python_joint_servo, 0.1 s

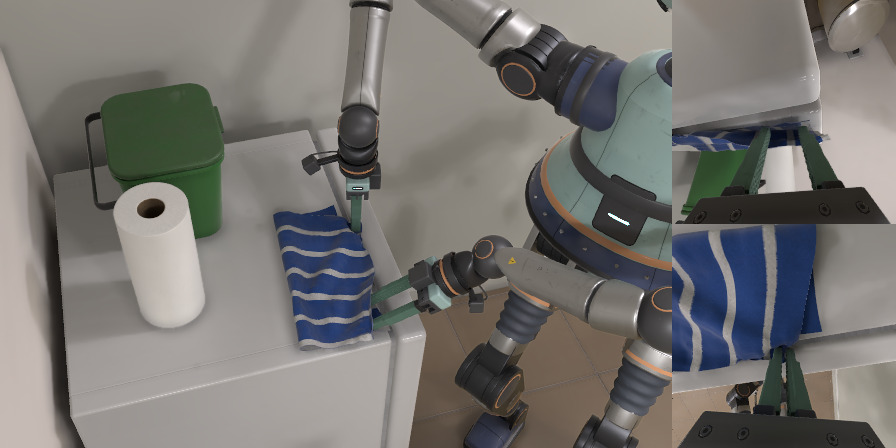R joints -8 112 -28 126 -90 48 82, 272 -409 14, 0 1 -100, -77 -64 -1, 5. L joints 76 -13 -111 81 23 -47 82, 418 -257 19, 52 -60 -61, 75 66 -1, 40. Torso joints 350. Camera 1081 198 1113, -53 -42 -74, -64 77 1
right.servo_j([-0.136, 1.963, -0.486, 2.196, -1.578, 0.836, 1.425])
right.gripper.move(0.005)
left.servo_j([1.333, -0.232, -1.940, 1.418, 0.404, -0.816, 1.423])
left.gripper.move(0.040)
torso.move(0.350)

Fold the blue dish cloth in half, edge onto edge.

right.servo_j([-0.146, 1.953, -0.480, 2.190, -1.583, 0.838, 1.425])
right.gripper.move(0.007)
left.servo_j([1.332, -0.234, -1.942, 1.413, 0.413, -0.812, 1.419])
